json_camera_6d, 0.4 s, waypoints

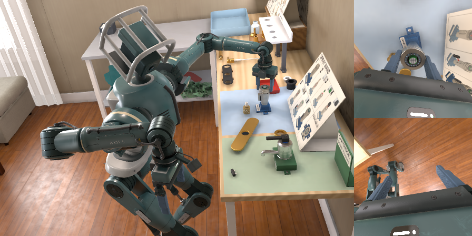R -10 205 955, 13 82 55, -34 56 -76, 110. L 437 -148 1745, 13 82 56, 84 20 -50, 55. Base. Camera 1023, -13 -82 -55
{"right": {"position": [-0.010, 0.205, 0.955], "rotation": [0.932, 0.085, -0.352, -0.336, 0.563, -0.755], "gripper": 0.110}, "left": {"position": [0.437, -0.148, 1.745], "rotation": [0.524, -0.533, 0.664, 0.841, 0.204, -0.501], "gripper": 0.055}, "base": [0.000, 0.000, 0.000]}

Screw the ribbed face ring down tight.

{"right": {"position": [-0.010, 0.205, 0.955], "rotation": [0.932, 0.085, -0.352, -0.336, 0.563, -0.755], "gripper": 0.110}, "left": {"position": [0.437, -0.148, 1.744], "rotation": [0.982, -0.185, 0.035, 0.131, 0.542, -0.830], "gripper": 0.048}, "base": [0.000, 0.000, 0.000]}
